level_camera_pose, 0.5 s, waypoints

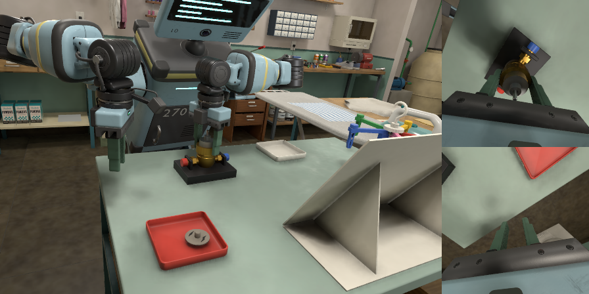R -188 292 595, -1 100 0, 5 0 -100, 30. L -7 331 814, 1 100 0, 76 0 -65, 57. Base. Camera 411, 4 37 93, 100 -10 0
R453573399499600500505500400030 L498583454501600500576500435057 B500500500

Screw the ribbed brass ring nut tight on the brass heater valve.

L498583454500600501517501401048
